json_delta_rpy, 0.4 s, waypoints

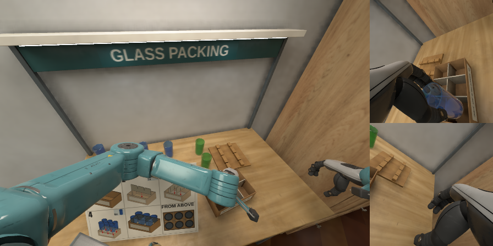R 466 -373 228, 0 0 -100, 98 17 0, 58, tips 15 10 124, 22 84 126, 4 83 125. L 377 -61 173, 0 0 -100, -97 25 0, 48, tips 15 -15 125, 21 -77 125, 4 -77 125. Base. Camera 109 24 684, 75 22 -63, 28 -96 0

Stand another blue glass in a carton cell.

{"right": {"position": {"x": -0.5, "y": 0.1, "z": -0.6}, "rotation": {"roll": -0.2, "pitch": 0.1, "yaw": -0.8}, "thumb": {"thumb_x": 0.0, "thumb_y": -0.2, "thumb_z": 0.0}, "index": {"index_x": -0.1, "index_y": 0.5, "index_z": 0.0}, "middle": {"middle_x": 0.0, "middle_y": 0.2, "middle_z": 0.0}}, "left": {"position": {"x": -0.6, "y": 0.0, "z": -47.4}, "rotation": {"roll": 0.1, "pitch": 0.1, "yaw": 0.5}, "grip": 0.34, "thumb": {"thumb_x": 1.0, "thumb_y": -14.1, "thumb_z": -1.8}, "index": {"index_x": 0.2, "index_y": 8.3, "index_z": -1.2}, "middle": {"middle_x": 0.3, "middle_y": 5.4, "middle_z": -1.1}}, "base": {"forward": -0.2, "left": 0.2, "turn_left": 0.0}}
